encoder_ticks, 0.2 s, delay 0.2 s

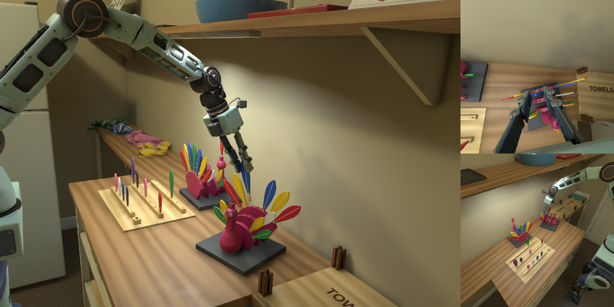R joints 8 35 15 86 -27 38 1, 696 -3 1097, 41 -11 -90, 29 -93 24, 30. Torso joints 449. Base. Camera 138 -910 1436, 47 84 -27, 87 -48 3
2134,2451,2219,3029,1743,2476,2062,30,449,0,0,2048

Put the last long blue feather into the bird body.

2131,2462,2217,3016,1741,2477,2063,0,449,0,0,2048
